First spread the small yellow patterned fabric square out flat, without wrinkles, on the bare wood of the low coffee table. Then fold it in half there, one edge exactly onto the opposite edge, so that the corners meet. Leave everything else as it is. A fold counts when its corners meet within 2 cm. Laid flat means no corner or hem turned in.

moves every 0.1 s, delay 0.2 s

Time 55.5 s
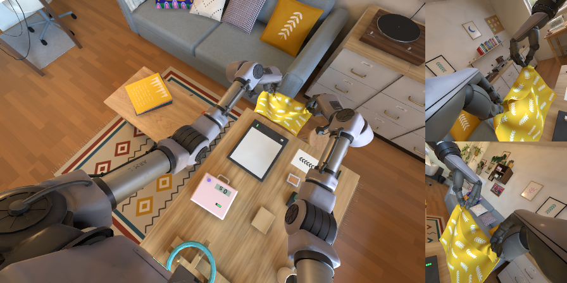C569 R600655349492591540493459591000t515545621i521554624m505556625r489551622l471552610e561618243 L567655371540591508413541471000t514464625i521450625m505452626r489453622l472452609e484618294

B500512497
L499500501 B500525494
B500538491
B500549488
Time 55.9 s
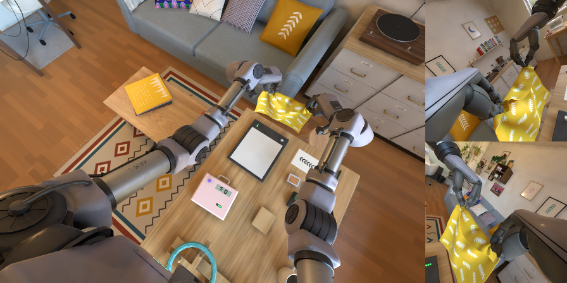C569 R600655349492591540492459591000t515545621i521554624m505556625r489551622l471552610e561618242 L567655371540591508413541471000t514464625i521450625m505452626r489453622l472452609e485618293

B500557485
B501563484
B501567483
B500567483
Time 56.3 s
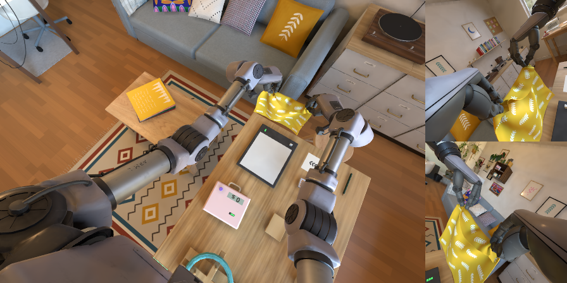C569 R600655349492591540492459591000t515545621i521554624m505556625r489551622l471552610e563618242 L567655371540591508413540471000t514464625i521450625m505452626r489453622l472452609e486618292

B500567483
B500561485
B500556486
B500546488
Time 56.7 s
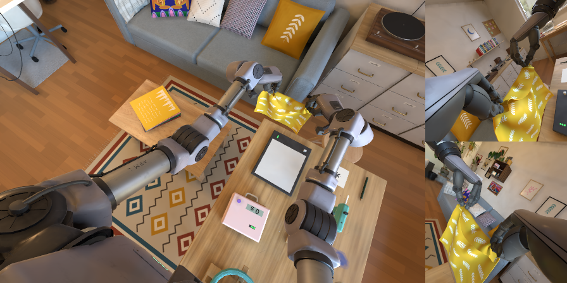C569 R600655349492591540493459591000t515545621i521554624m505556625r489551622l471552610e563618241 L567655371540591508413540471000t514464625i521450625m505452626r489453622l472452609e486618292

B500536490
B500524494
B500512497
B500507498
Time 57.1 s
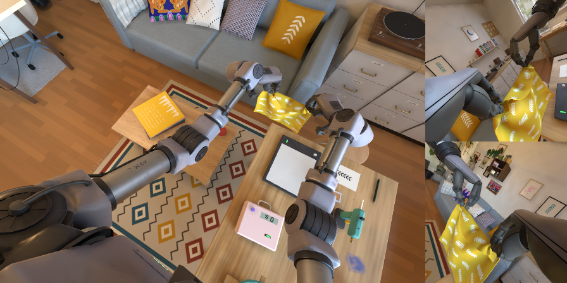C569 R600655349492591540493459591000t515545621i521554624m505556625r489551622l471552610e562618242 L567655371540591508413540471000t514464625i521450625m505452626r489453622l472452609e485618293

B498513496
B496526493
B494540490
B493551487
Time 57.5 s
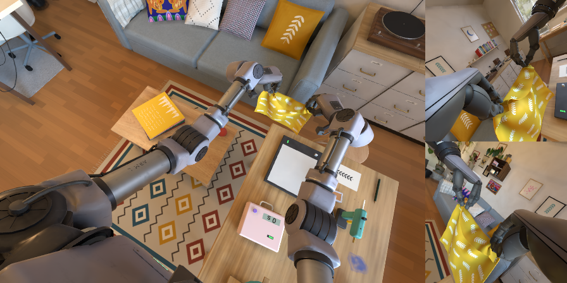C569 R600655349492591540492459591000t515545621i521554624m505556625r489551622l471552610e561618243 L567655371540591508413541471000t514464625i521450625m505452626r489453622l472452609e485618293

B492558485
B492563483
B492565483
B491567482
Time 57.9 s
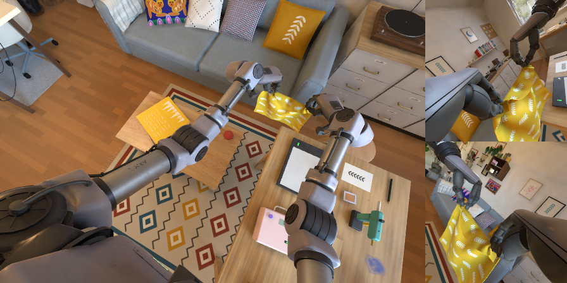C569 R600655349492591540493459591000t515545621i521554624m505556625r489551622l471552610e563618242 L567655371540591508413540471000t514464625i521450625m505452626r489453622l472452609e486618292

B491564483
B492560484
B493553486
B494544488
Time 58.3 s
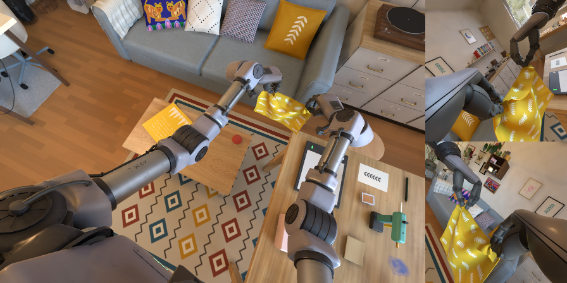C569 R600655349492591540493459591000t515545621i521554624m505556625r489551622l471552610e563618242 L567655371540591508413540471000t514464625i521450625m505452626r489453622l472452609e487618292

B495534491
B497520495
B499509497
B498507498
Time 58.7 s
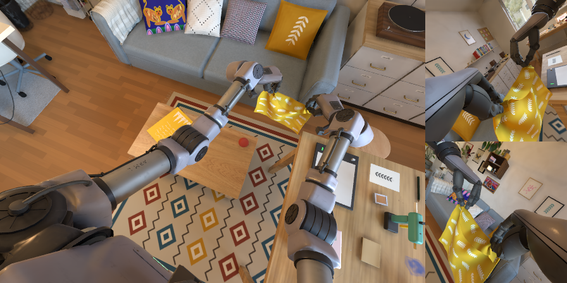C569 R599655349492591540493459591000t515545621i521554624m505556625r489551622l471552610e562618242 L566655371540591508413540471000t514464625i521450625m505452626r489453622l472452609e485618293

B495515496
B491529492
B488541489
B486551487
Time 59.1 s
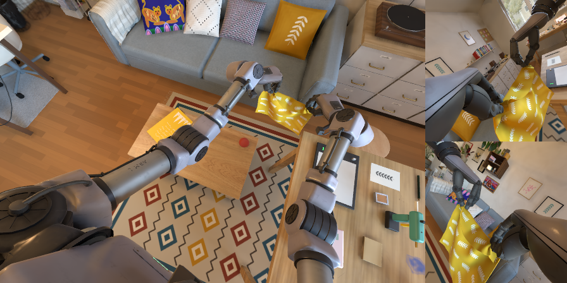C569 R600655349492591540492459591000t515545621i521554624m505556625r489551622l471552610e562618243 L567655371540591508413541471000t514464625i521450625m505452626r489453622l472452609e485618293

B485558485
B484564483
B483565482
B482565482
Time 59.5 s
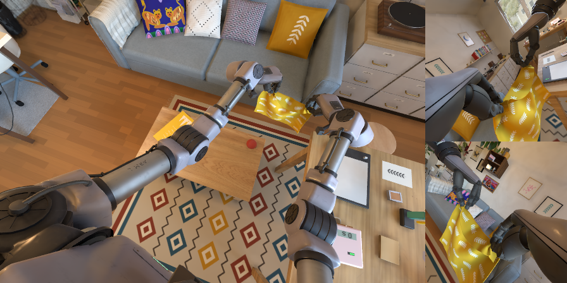C569 R600655349492591540492459591000t515545621i521554624m505556625r489551622l471552610e563618242 L567655371540591508413540471000t514464625i521450625m505452626r489453622l472452609e487618293

B483561484
B484557485
B486549487
B488539489
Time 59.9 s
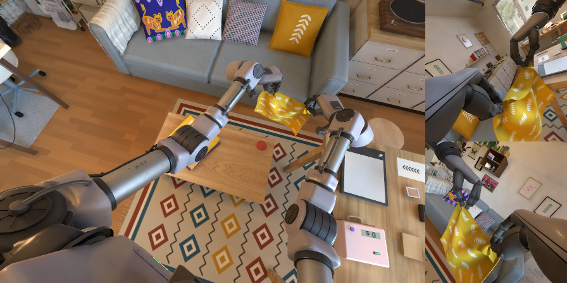C569 R600655349492591540493459591000t515545621i521554624m505556625r489551622l471552610e563618242 L567655371540591508413540471000t514464625i521450625m505452626r489453622l472452609e487618293

B491529492
B495517495
hold
hold
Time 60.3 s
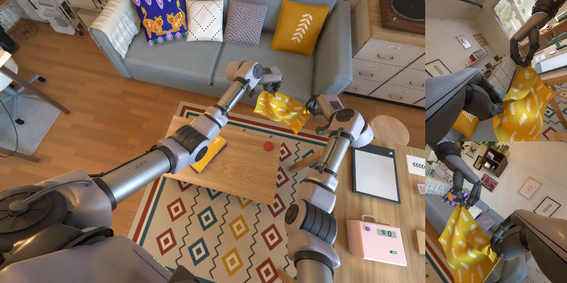C569 R599655349492591540493459591000t515545621i521554624m505556625r489551622l471552610e562618243 L566655371540591508413540471000t514464625i521450625m505452626r489453622l472452609e485618294

hold
hold
hold
hold
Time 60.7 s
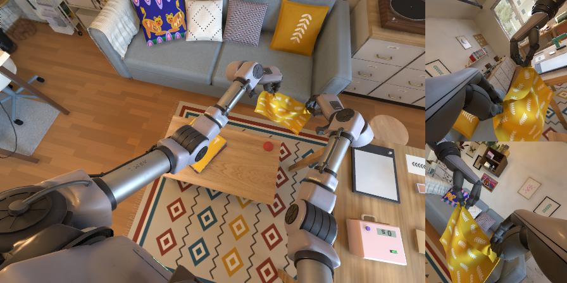C569 R600655349492591540493459591000t515545621i521554624m505556625r489551622l471552610e560618243 L567655371540591508413541471000t514464625i521450625m505452626r489453622l472452609e484618294

hold
hold
hold
hold
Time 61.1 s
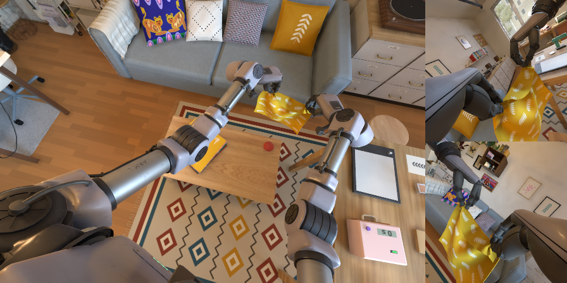C569 R600655349492591540493459591000t515545621i521554624m505556625r489551622l471552610e561618243 L567655371540591508413541471000t514464625i521450625m505452626r489453622l472452609e484618294

hold
hold
hold
hold
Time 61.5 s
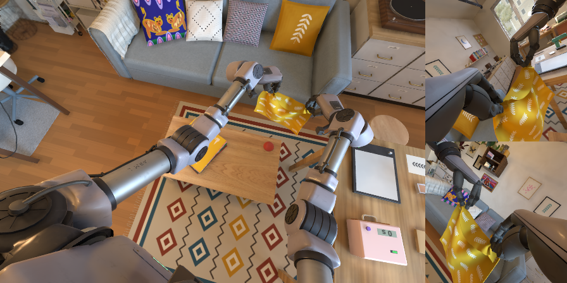C569 R600655349492591540493459591000t515545621i521554624m505556625r489551622l471552610e561618243 L567655371540591508413541471000t514464625i521450625m505452626r489453622l472452609e484618294

hold
hold
hold
hold
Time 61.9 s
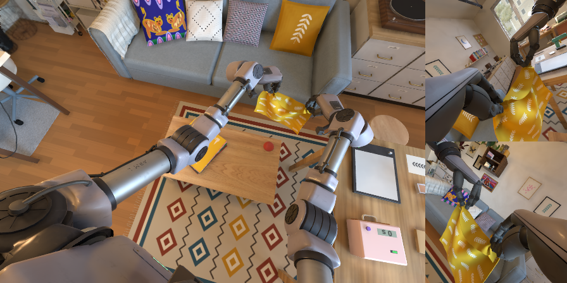C569 R600655349492591540493459591000t515545621i521554624m505556625r489551622l471552610e561618243 L567655371540591508413541471000t514464625i521450625m505452626r489453622l472452609e484618294

hold
hold
hold
hold
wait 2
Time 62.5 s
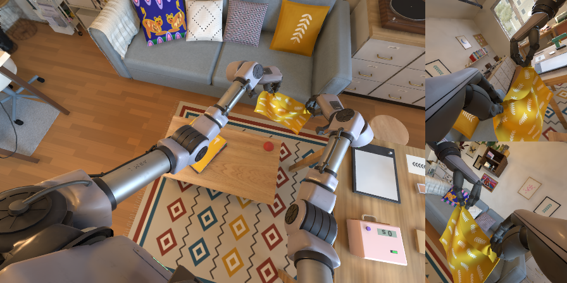C569 R600655349492591540493459591000t515545621i521554624m505556625r489551622l471552610e561618243 L567655371540591508413541471000t514464625i521450625m505452626r489453622l472452609e484618294

hold
hold
hold
hold
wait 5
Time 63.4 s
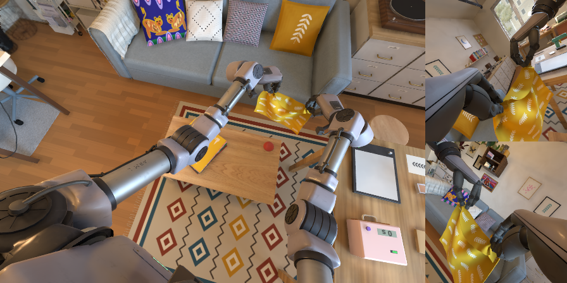C569 R600655349492591540493459591000t515545621i521554624m505556625r489551622l471552610e561618243 L567655371540591508413541471000t514464625i521450625m505452626r489453622l472452609e484618294

hold
hold
hold
hold
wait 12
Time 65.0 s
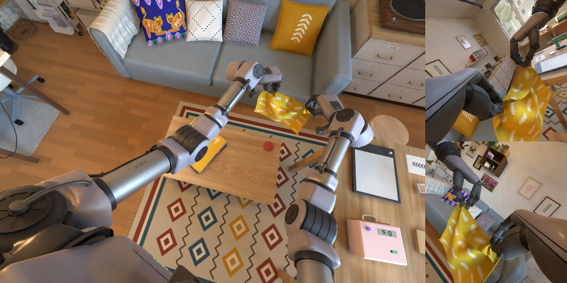C569 R600655349492591540493459591000t515545621i521554624m505556625r489551622l471552610e561618243 L567655371540591508413541471000t514464625i521450625m505452626r489453622l472452609e484618294

hold
hold
hold
hold
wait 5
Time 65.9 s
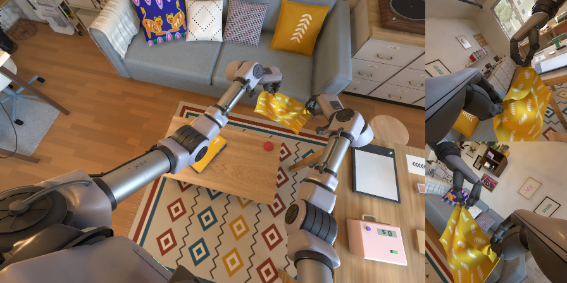C569 R600655349492591540493459591000t515545621i521554624m505556625r489551622l471552610e561618243 L567655371540591508413541471000t514464625i521450625m505452626r489453622l472452609e484618294

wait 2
R500501500 L500501500
R500503500 L500503500
R500506500e500507500 L500506500e500507500
R500510500e500512500 L500510500e500512500
R500513500e500515500 L500513500e500515500
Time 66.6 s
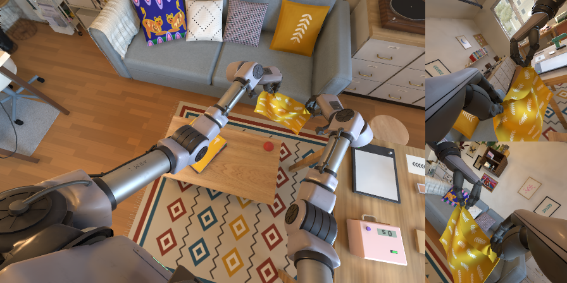C569 R600655349492591540493459591000t515545621i521554624m505556625r489551622l471552610e561618243 L567656371540591508413541471000t514464625i521450625m505452626r489453622l472452609e484618294

R500516500e500517500 L500516500e500517500
R500519500e500520500 L500519500e500520500
R500523500e500522500 L500523500e500522500
R500525500e500522500 L500525500e500522500
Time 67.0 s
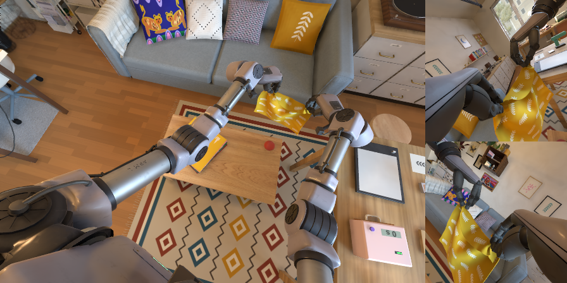C569 R600655349492591540492459591000t515545621i521554624m505556625r489551622l471552610e561618243 L567655371540591508413541471000t514464625i521450625m505452626r489453622l472452609e484618294

R500528500e501522500 L500528500e500522500
R500525500e500522500 L500525500e500522500
R500523500e500522500 L500523500e500522500
R501520500e500522500 L500520500e500522500
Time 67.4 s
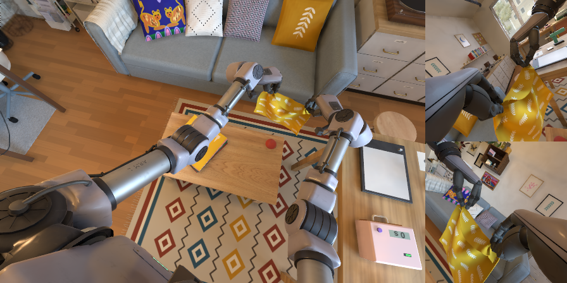C569 R600656349492591540492459591000t515545621i521554624m505556625r489551622l471552610e561618243 L567656371540591508413541471000t514464625i521450625m505452626r489453622l472452609e484618294

R500521500e500522500 L500521500e500522500
R500521500e500522500 L500522500e500522500
R500522500e500522500 L500523500e500522500
R500522500e500522500 L500522500e500522500
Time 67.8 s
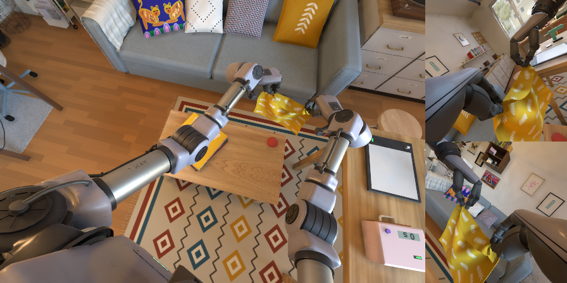C569 R600656349492591540492459591000t515545621i521554624m505556625r489551622l471552610e561618243 L567656371540591508413541471000t514464625i521450625m505452626r489453622l472452609e484618294

R500522500e500522500 L500521500e500522500
R500522500e500521500 L500521500e500521500
R500521500e500522500 L500522500e500522500
R500520500e500522500 L500521500e500522500
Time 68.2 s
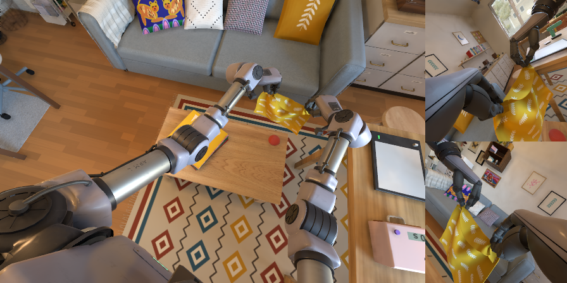C569 R600657349492591540493459591000t515545621i521554624m505556625r489551622l471552610e561618243 L567657371540591508413541471000t514464625i521450625m505452626r489453622l472452609e484618294

R500522500e500521500 L500522500e500521500
R500522500e500521500 L500522500e500521500
R500521500e500521500 L500521500e500521500
R500520500e500521500 L500520500e500521500
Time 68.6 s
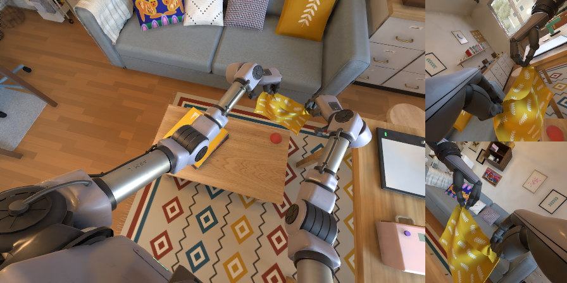C569 R600657349492591540492459591000t515545621i521554624m505556625r489551622l471552610e561618243 L567657371540591508413541471000t514464625i521450625m505452626r489453622l472452609e484618294

R500521500e500522500 L500521500e500522500
R500521500e500522500 L500521500e500522500
R500522500e500521500 L500522500e500521500
R500522500e500521500 L500522500e500521500
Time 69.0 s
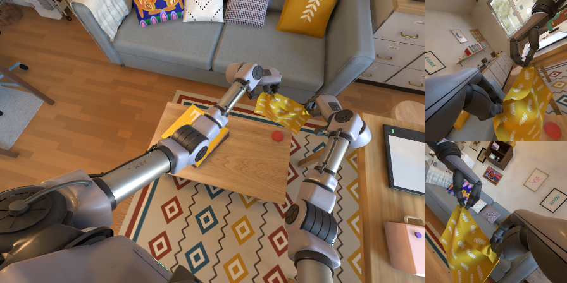C569 R600657349492591540493459591000t515545621i521554624m505556625r489551622l471552610e561618243 L567657371540591508413541471000t514464625i521450625m505452626r489453622l472452609e484618294

R500521500e500522500 L500521500e500522500
R500522500e500522500 L500521500e500522500
R500522500e500522500 L500521500e500522500
R500522500e500521500 L500522500e500521500
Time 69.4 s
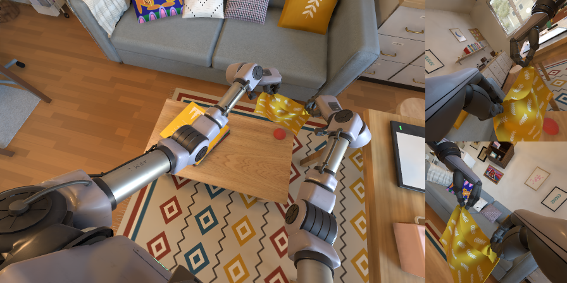C569 R600657349492591540492459591000t515545621i521554624m505556625r489551622l471552610e561618243 L567657371540591508413541471000t514464625i521450625m505452626r489453622l472452609e484618294

R500520500e500520500 L500520500e500520500
R500519500e500520500 L500519500e500520500
R500519500e500521500 L500520501e500521500
R500522500e500522500 L500522500e500522500
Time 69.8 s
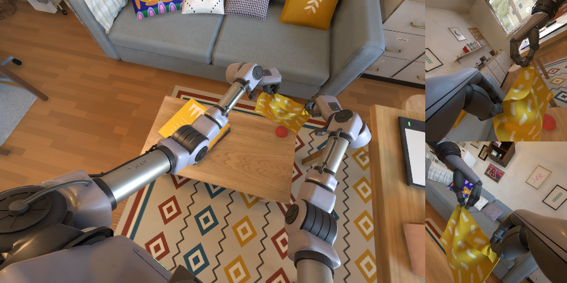C569 R600657349492591540492459591000t515545621i521554624m505556625r489551622l471552610e561618243 L567657371540591508413541471000t514464625i521450625m505452626r489453622l472452609e484618294

R500522500e500522500 L500522500e500522500
R500522500e500522500 L500522500e500522500
R501521500e500522500 L500521500e500522500
R501522500e500522500 L500522500e500522500
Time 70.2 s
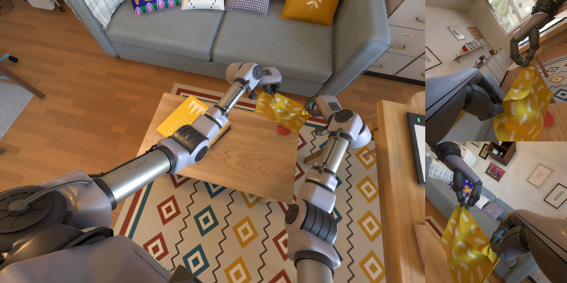C569 R600657349492591540493459591000t515545621i521554624m505556625r489551622l471552610e561618243 L567657371540591508413541471000t514464625i521450625m505452626r489453622l472452609e484618294

R500521500e500521500 L500521500e500521500
R500522500e500521500 L500522500e500521500
R500521500e500521500 L500520500e500521500
R500519500e500522500 L500520500e500522500
